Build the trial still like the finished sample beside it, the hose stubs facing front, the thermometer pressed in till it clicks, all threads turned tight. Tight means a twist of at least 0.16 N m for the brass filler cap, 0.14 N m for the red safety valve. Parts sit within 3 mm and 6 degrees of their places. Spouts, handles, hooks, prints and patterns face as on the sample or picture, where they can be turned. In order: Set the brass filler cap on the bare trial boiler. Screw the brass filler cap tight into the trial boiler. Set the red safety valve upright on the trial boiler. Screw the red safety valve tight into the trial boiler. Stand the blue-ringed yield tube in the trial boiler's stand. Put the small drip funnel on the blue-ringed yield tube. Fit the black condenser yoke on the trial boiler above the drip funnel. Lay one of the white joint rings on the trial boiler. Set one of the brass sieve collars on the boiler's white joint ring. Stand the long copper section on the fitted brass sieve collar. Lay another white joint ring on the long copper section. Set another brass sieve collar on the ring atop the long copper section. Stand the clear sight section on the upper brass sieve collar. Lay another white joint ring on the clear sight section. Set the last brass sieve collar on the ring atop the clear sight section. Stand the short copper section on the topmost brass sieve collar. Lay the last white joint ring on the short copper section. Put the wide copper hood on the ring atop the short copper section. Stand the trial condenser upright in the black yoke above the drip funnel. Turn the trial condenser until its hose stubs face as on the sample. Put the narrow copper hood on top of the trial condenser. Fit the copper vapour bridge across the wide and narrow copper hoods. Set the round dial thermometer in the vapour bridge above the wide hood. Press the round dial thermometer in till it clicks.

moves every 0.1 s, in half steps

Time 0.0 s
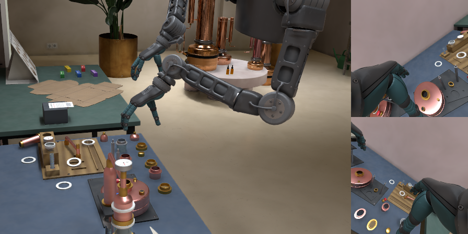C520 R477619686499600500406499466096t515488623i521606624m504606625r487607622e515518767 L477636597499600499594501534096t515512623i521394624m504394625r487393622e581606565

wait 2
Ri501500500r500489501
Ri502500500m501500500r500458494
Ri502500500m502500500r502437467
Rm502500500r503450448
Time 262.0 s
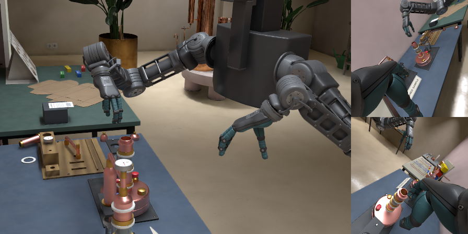C520 R451634605501600499548499413063t515508624i524586626m506585625r490540566e460631698 L555630536499600499597500477096t515512623i521394624m504394625r487393622e650632544

R491500522500508500500 B498494518
R489500520500506500500 B498495516
R493500518500506500500 B498496515
R495502516500506500500 B499497513
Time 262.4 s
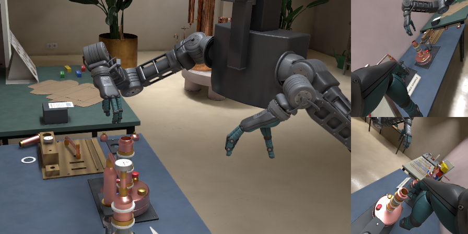C520 R451634606501600499548499412063t515508624i524586626m506585625r490540566e457631699 L560630537500600499598500481096t515512623i521394624m504394625r487393622e654632549

R494500512 B499497512
R494500510500504500500 B499497510
R494500510 B499498508
R496500508 B499499505
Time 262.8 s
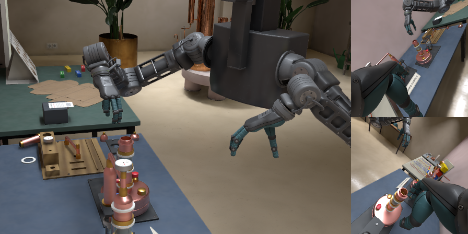C520 R451634606501600499549499413063t515508624i524586626m506585625r490540566e455631700 L563630538500600499599500484096t515512623i521394624m504394625r487393622e657632553

B499499503
hold
R500500500500502500500
hold
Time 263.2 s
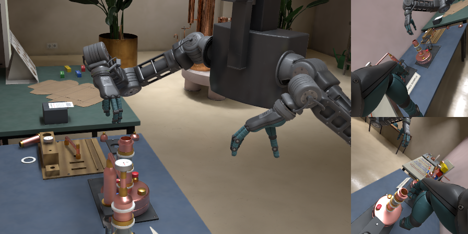C520 R451634606501600499548499412063t515508624i524586626m506585625r490540566e455631700 L563630538500600499599500484096t515512623i521394624m504394625r487393622e657631554

R500500500
hold
hold
L500502500
R500498500e498504496 L500506500e500506500
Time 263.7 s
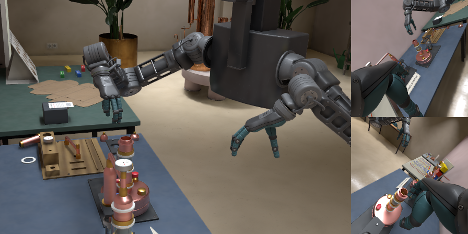C520 R451634606501600499548499412063t515508624i524586626m506585625r490540566e455631700 L563630538500600499599500484096t515512623i521394624m504394625r487393622e657631554

Re496510494 L500516500e500516500
Re494516490 L500524500e500524500
Re492518488 L500530500e500530500
Re491520486 L500534500e500536498
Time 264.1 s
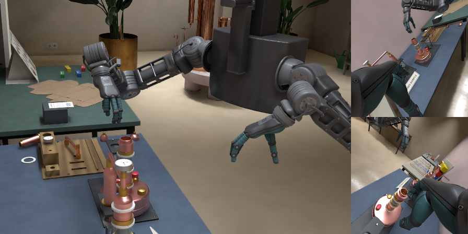C520 R451634606501600499548499412063t515508624i524586626m506585625r490540566e454634699 L563635538500600499599500484096t515512623i521394624m504394625r487393622e657636554

Re491524484 L500538500e500540498
Re491524484 L500540500e500540500
Re491522484 L500540500e500540500
R500500500e491520484 L500538500e500538500
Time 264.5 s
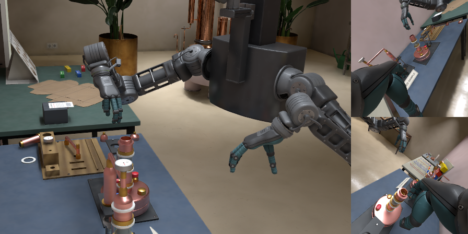C520 R451634606501600499548499412063t515508624i524586626m506585625r490540566e452639695 L563644538500600499599500484096t515512623i521394624m504394625r487393622e657644554

Re493518486 L500532500e500534500
Re494514490 L500524500e500526500
R500502500e496510492 L500518500e500518500
L500512500e500510500
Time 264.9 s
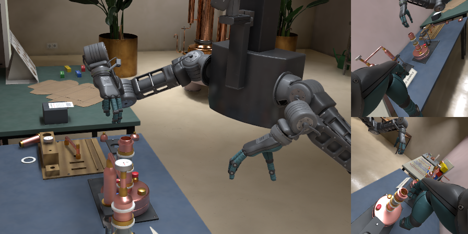C520 R451634606501600499548499412063t515508624i524586626m506585625r490540566e451642693 L563648538500600499599500484096t515512623i521394624m504394625r487393622e657650554

L500504500
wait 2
R500500500
Ri500501500m500499500
Rt500495501i498507501m499487496
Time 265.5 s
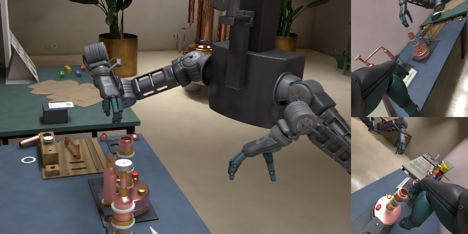C520 R451634606501600499548499412063t515508625i524586626m506584625r490540566e451642693 L563649538500600499599500484096t515512623i521394624m504394625r487393622e657650554

Rt500488500i495514500m499470480
Rt500483499i494516498m500464462
Rt500486498i494512497m501474461
Rm501489475
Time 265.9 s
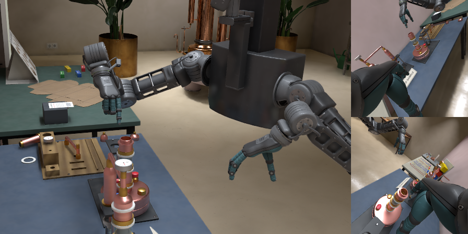C520 R451634606501600499548499412070t515490624i516605624m506545584r490540566e451642693 L563649538500600499599500484096t515512623i521394624m504394625r487393622e657650554

Rt500497499
Rm500499494
Rm500500495
hold
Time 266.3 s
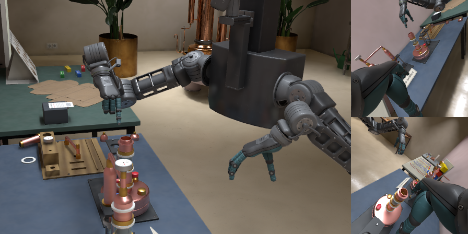C520 R451634606501600499548499412072t515488623i515606624m506544575r490540566e451642693 L563649538500600499599500484096t515512623i521394624m504394625r487393622e657650554

hold
hold
R490506506500508500500t500510502i500490502
R478514513500516500500t500516501i500482498
R465524523500526500500t500515498i500484496
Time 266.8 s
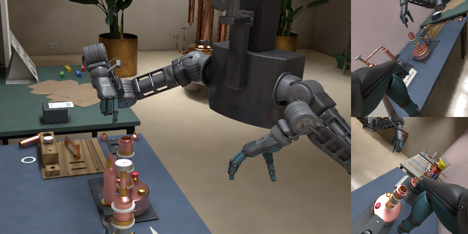C520 R448636607501600499541499409052t515500625i515590624m506544574r490540566e451642696 L563649538500600499599500484096t515512623i521394624m504394625r487393622e657650554

R453530530500534500500t500510494i500489491
R445532534500538500500t500506493i500495493
R441530534500538500500t499503495i499497495
R439528532500538500500t499503496i499500500
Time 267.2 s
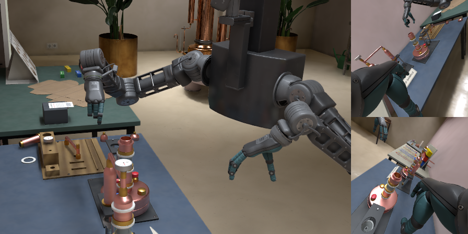C520 R437642614501600498516498401040t515509617i515583615m506544574r490540566e453644707 L563649538500600499599500484096t515512623i521394624m504394625r487393622e657650554

R437528530500540500500t500505498i500496499m500500499
R437530532500540502500t500502497i500500499m500500499
R437528532502540502500t500502500i500498500
R437528532502540500500t500499498i500502499m500500501
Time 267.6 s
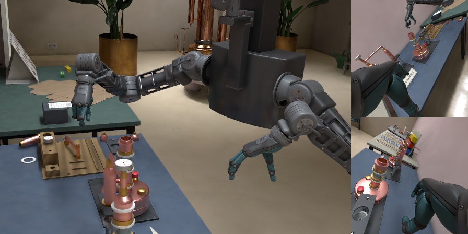C520 R424648621500600499488499401036t515512615i515581615m506544574r490540566e455644716 L563649538500600499599500484096t515512623i521394624m504394625r487393622e657650554

R435526530500540500500i500501500
R435528530500540500500
R437528532500540500500i500501500
R437528532500540502500
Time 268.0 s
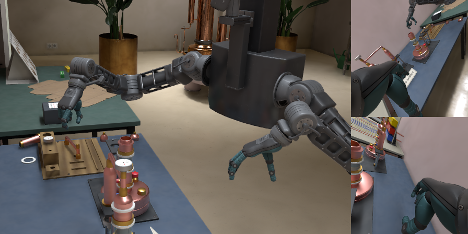C520 R411653627500600499460499408037t515511613i515583615m506544575r490540566e457643722 L563649538500600499599500484096t515512623i521394624m504394625r487393622e657650554

R437526530500538502500
R437528530500538500500
R437528532500540500500
R437528532502540500500
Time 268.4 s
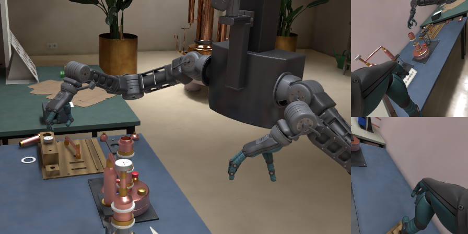C520 R398659634500600499436499423038t515511613i515583615m506544575r490540566e458644724 L563649538500600499599500484096t515512623i521394624m504394625r487393622e657650554

R439528532502540502500
R439530532500540502500
R437532534500540500500
R437532534500540500500
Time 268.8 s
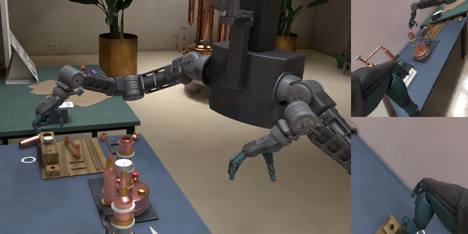C520 R385665641500600499417500444038t515511613i515583615m506544575r490540566e458644724 L563649538500600499599500484096t515512623i521394624m504394625r487393622e657650554

R437532534500538500500
R439534534502538502500
R439536536502540502500
R437538538500540500500
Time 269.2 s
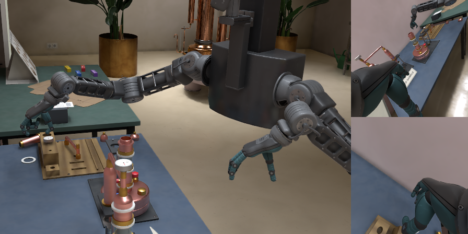C520 R372672648499600500405499469038t515511613i515583615m506544575r490540566e457646720 L563649538500600499599500484096t515512623i521394624m504394625r487393622e657650554

R437538540500540500500
R439542542502538500500
R442546544502538502500
R444552548500540502500
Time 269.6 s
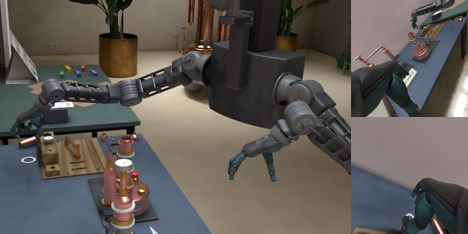C520 R360681657500600500400500496038t515511613i515583615m506544575r490540566e456647714 L563649538500600499599500484096t515512623i521394624m504394625r487393622e657650554

R450558550500540502500
R458568554500538500500
R468578557500538500500
R484580557500534502500
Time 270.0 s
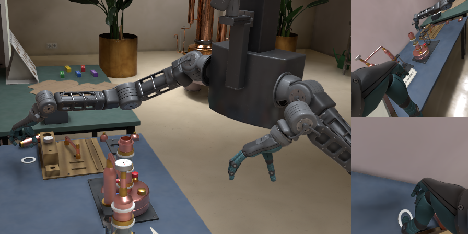C520 R352696669500600499403500524038t515511613i515583615m506544575r490540566e456649708 L563649538500600499599500484096t515512623i521394624m504394625r487393622e657650554

R500576550502528502500
R509558538502518500500
R511538524500512500500
R504516510
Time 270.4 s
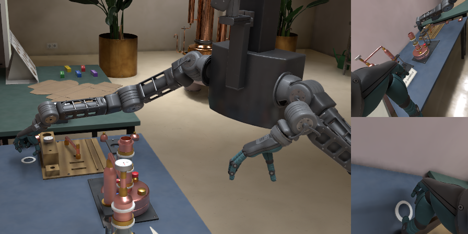C520 R353706676500600500407500536038t515511613i515583615m506544575r490540566e458652709 L563649538500600499599500484096t515512623i521394624m504394625r487393622e657650554

hold
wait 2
R502500500
R502504500502500498500
R502512500504500496500
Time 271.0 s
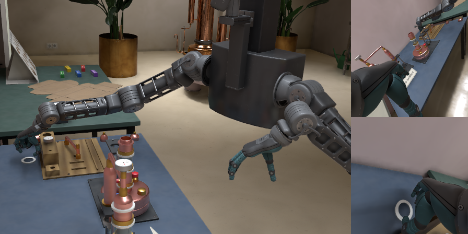C520 R353707676500600500407500536038t515511613i515583615m506544575r490540566e458652709 L563649538500600499599500484096t515512623i521394624m504394625r487393622e657650554

R500520498504500494500
R500528500504500494500
R500528502504500496500
R500526502
